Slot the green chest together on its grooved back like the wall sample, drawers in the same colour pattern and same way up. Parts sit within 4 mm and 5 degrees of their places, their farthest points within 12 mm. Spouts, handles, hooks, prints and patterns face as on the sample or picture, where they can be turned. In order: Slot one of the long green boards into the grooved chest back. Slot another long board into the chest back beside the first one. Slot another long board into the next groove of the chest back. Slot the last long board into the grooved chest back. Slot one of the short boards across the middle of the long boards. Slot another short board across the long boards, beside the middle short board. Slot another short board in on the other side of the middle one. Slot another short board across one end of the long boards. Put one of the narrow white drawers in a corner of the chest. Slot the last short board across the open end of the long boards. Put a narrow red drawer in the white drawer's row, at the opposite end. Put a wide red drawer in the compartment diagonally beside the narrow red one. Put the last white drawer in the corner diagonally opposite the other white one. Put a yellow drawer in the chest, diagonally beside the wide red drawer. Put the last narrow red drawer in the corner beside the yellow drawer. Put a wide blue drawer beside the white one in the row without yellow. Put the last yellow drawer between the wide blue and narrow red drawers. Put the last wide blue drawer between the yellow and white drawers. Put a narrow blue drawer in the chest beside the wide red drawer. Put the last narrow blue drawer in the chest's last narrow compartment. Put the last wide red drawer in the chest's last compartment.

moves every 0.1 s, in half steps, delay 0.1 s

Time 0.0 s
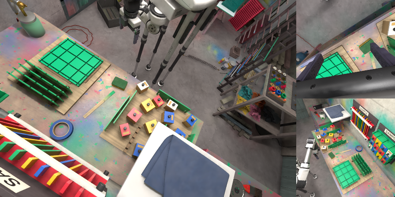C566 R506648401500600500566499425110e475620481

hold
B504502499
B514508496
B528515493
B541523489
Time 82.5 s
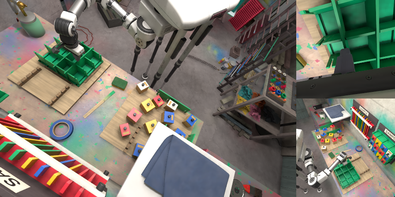C566 R436687376500600499413501550000e457638464

R504518505
R500526500
R500530500
R500538500e494526503
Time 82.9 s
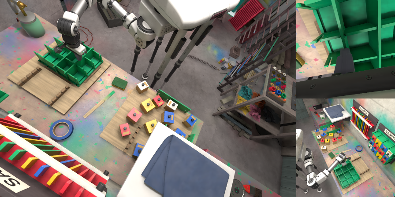C566 R437689378500600499413501550000e459639466

R500546500e494526503
Re495524504
R500548500
hold
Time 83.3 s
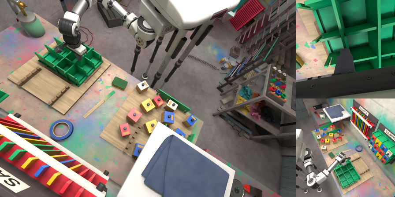C566 R437689378499600499413499550000e458639466

hold
R500538500
R500526500
R498508499
R498492496
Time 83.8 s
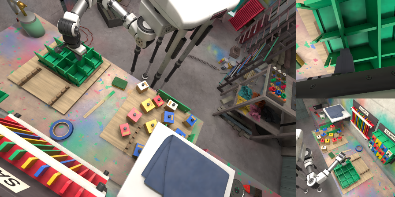C566 R437689378499600500413500550000e458639466

R490488482
R480488467
R467494446
R458500429
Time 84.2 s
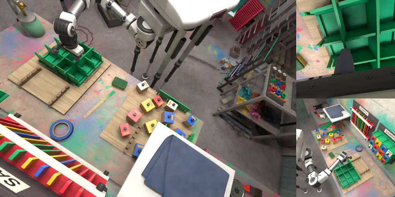C566 R435687373501600499413501550000e457639462

R457502424
R460500430
R469500450
R482502468
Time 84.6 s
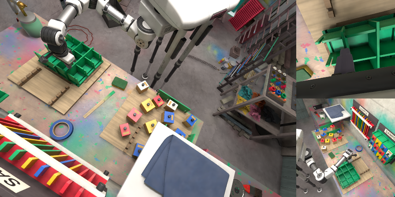C566 R427687359501600500413501550000e450638448

R492510486
R496518495
R498526499
R500530500
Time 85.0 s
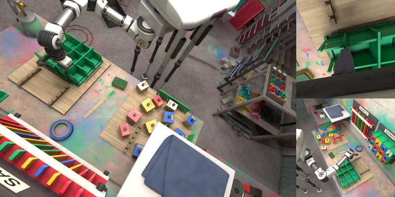C566 R425689356501600500413501550000e448639444

R500538500
R500546500
R500548500
hold
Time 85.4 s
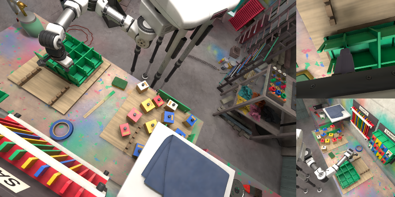C566 R425689356499600499413500550000e448639444

hold
R500536500
R500524500
R500512500
R500502500
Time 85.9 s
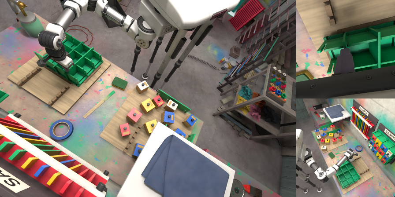C566 R425689356500600500413500550000e448639444

R500500500
hold
hold
R502494504500500500522
R506488510
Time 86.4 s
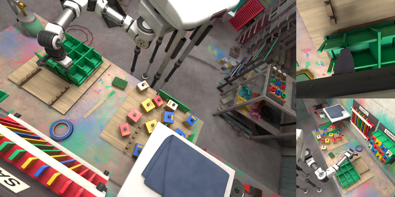C566 R425689356501600500413501550000e448639444

R516488528
R529492549
R541498573501500503500
R545500585
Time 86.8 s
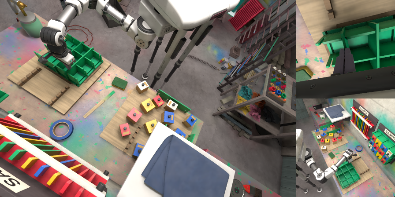C566 R428687361500600500413501550008e451637449

R543504576
R533508559
R518524532
R508540514
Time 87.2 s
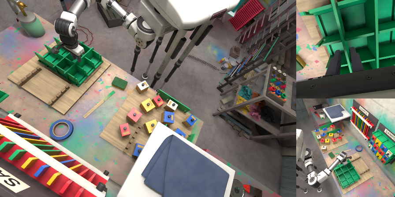C566 R436687376499600500413499550022e458637464

R502552504
R500552500
R500544500
R500532500500500500478
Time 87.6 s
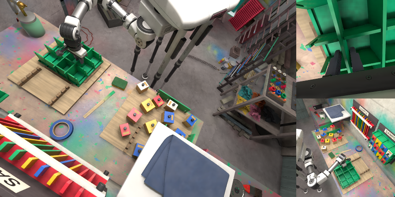C566 R437696378499600500413500550022e458641466

R500518500
R498508499
R500504500
hold
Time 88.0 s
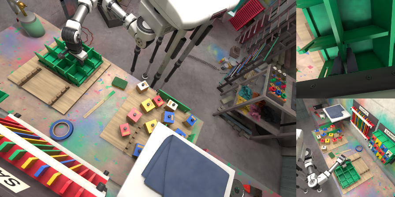C566 R437700378499600500413499550006e458643467

hold
R500502500499500497500
R501500498497500494500
hold
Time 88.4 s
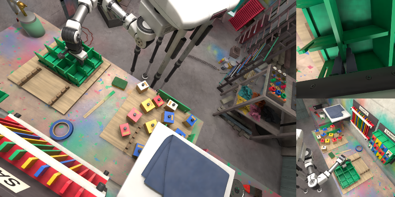C566 R437700378500600499413500550005e458644467

hold
R501508498e497512501
R500514500
R502522501
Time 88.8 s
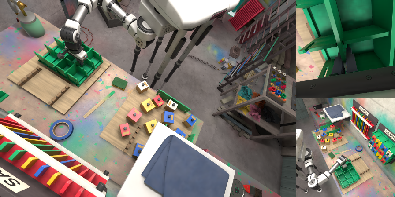C566 R437701378501600498414502550005e458645467

R502526501
R501522498
R500516500504500498500
hold
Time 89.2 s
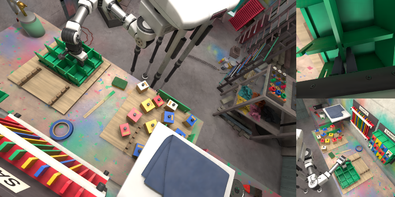C566 R437703378501600498413502550006e457646467

hold
R500516500
R500520500
R500524500
R500528500
R500530500
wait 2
R500520500
R500510500499500497515
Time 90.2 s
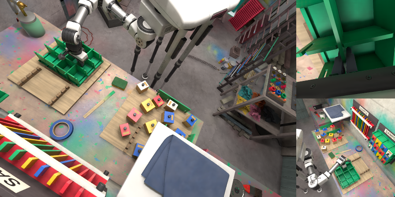C566 R437703378501600499414501550005e457646467

R500506500
R500504500
R501502498500500500500
hold
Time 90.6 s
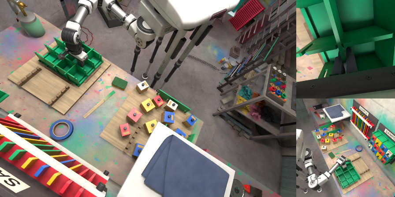C566 R437703378501600498414502550011e457646467

hold
hold
hold
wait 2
R500488500
